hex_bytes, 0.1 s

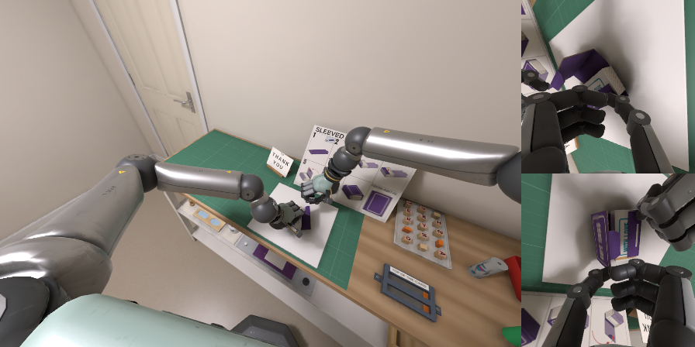R 206 566 418, -24 97 3, -96 -24 14, 0, tips 0 0 145, 23 11 108, 0 12 109, -23 11 108. L 114 610 354, 44 83 33, -67 55 -49, 0, tips 0 3 146, 23 -11 108, 0 -12 109, -23 -11 108. Base. Camera 666, 0 70 71, 100 0 0

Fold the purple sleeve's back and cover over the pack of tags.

8117D58247537E6852FFE8008008008008008008008008008008008007E381B7F4800800800F57800800800800800800800800800800800800800800800
